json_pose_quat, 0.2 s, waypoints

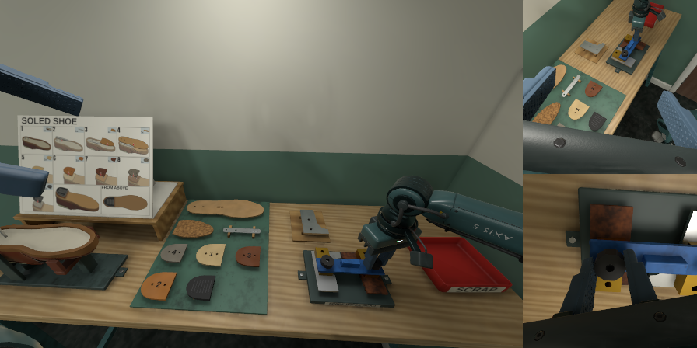R 469 -193 87, 2 0 -100, -43 90 -1, 30. L 245 238 466, 56 -61 -56, -81 -53 -23, 110. Base. Camera 117 18 531, 83 17 -54, 21 -98 0
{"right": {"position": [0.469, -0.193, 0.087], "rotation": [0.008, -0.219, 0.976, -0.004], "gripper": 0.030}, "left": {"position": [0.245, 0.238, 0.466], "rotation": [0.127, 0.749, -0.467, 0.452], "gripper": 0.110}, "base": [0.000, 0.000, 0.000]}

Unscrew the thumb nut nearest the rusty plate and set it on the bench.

{"right": {"rotation": [0.004, -0.357, 0.934, -0.011], "gripper": 0.000}, "left": {"position": [0.244, 0.238, 0.466]}}
